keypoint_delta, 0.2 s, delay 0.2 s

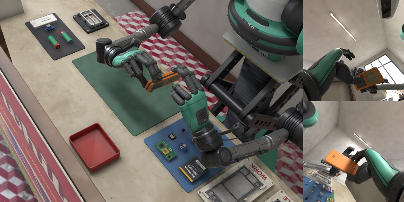R 37 713 699, 58 34 -74, 24 -94 -25, 45, tips 15 16 124, 24 76 126, 6 76 125, -10 42 56, -22 42 51. L 99 675 669, -59 0 81, 1 100 1, 70, tips 15 -4 124, 23 -89 126, 6 -89 125, -10 -40 66, -21 -39 60. Base. Camera 886, 4 75 66, 100 -5 0

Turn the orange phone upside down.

R495503495517417471490438501t502517497i499491499m500491498r500500500l501499501 L500500500500495499500504500t500500500i500499500m500500500r500500500l500500500 B500500500
